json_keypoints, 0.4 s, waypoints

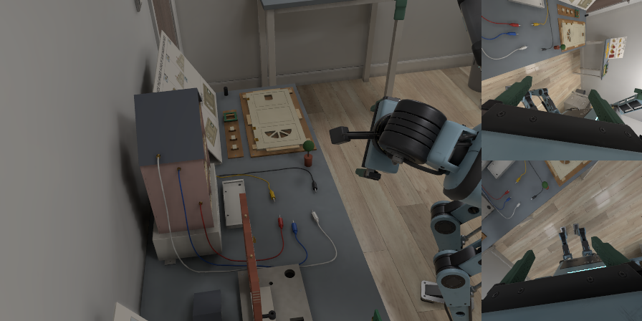R 359 67 447, 0 0 -100, 0 -100 0, 110. L 392 398 308, 23 -74 -63, -12 -66 74, 110. Camera 412 1080 793, 26 -74 -62, -96 -27 -8
{"right": {"points": [359.0, 67.4, 567.0, 359.1, 132.4, 447.0, 359.1, 2.4, 447.0]}, "left": {"points": [364.0, 487.0, 383.3, 384.7, 354.9, 355.8, 399.8, 441.2, 259.8]}}

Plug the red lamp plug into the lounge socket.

{"right": {"points": [359.3, 67.2, 566.8, 359.5, 132.2, 446.8, 359.3, 2.2, 446.7]}, "left": {"points": [450.3, 391.6, 296.9, 455.6, 274.6, 226.9, 491.4, 384.2, 166.9]}}
